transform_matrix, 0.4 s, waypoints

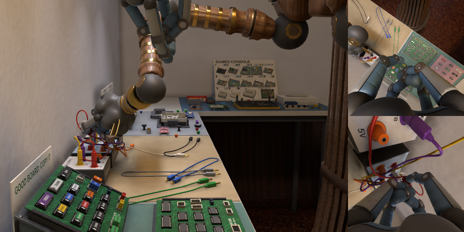R 763 -61 115, 66 -55 -51, 38 -34 86, 0, tips 0 20 148, 13 0 176, 0 -24 107, -13 1 176. L 542 365 366, -23 -29 -93, -95 25 15, 0, tips 0 -20 151, 20 0 179, 0 24 107, -20 0 179. Base. Camera 581 1174 383, -6 -98 -18, -100 6 0
right matrix: 0.643 0.383 0.663 0.763 0.766 -0.339 -0.547 -0.061 0.016 0.859 -0.511 0.115; gripper: 0.000; thumb: 0.000 0.020 0.148; index: 0.013 0.000 0.176; middle: 0.000 -0.024 0.107; ring: -0.013 0.001 0.176
left matrix: -0.192 -0.955 -0.228 0.542 -0.922 0.255 -0.291 0.365 0.336 0.155 -0.929 0.366; gripper: 0.000; thumb: 0.000 -0.020 0.151; index: 0.020 0.000 0.179; middle: 0.000 0.024 0.107; ring: -0.020 0.000 0.179
base: 0.000 0.000 0.000

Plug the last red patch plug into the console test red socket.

right matrix: 0.636 0.345 0.690 0.763 0.771 -0.311 -0.556 -0.061 0.023 0.886 -0.464 0.107; thumb: 0.000 0.026 0.141; index: 0.001 0.000 0.168; middle: 0.000 -0.026 0.113; ring: -0.001 0.001 0.168
left matrix: -0.192 -0.955 -0.228 0.542 -0.922 0.255 -0.292 0.365 0.337 0.154 -0.929 0.366; thumb: 0.000 -0.026 0.141; middle: 0.000 0.026 0.113; ring: -0.020 0.000 0.178
